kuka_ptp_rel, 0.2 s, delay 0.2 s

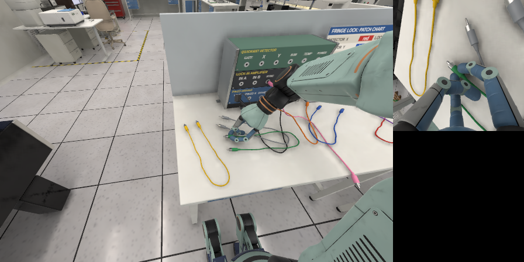R joints 19 -2 109 36 74 57, 396 12 876, 1 52 -85, 0 -85 -52, 18, tips 0 29 108, 12 0 143, -9 -3 141. Torso joints 36. Base. Head -9 49. Camera 96 198 1276, 65 -10 -75, -15 -99 0

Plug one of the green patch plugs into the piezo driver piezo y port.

PTP_REL {A1 0.86, A2 -1.34, A3 -2.07, A4 -0.30, A5 2.42, A6 3.11}
GRIP(15.3)
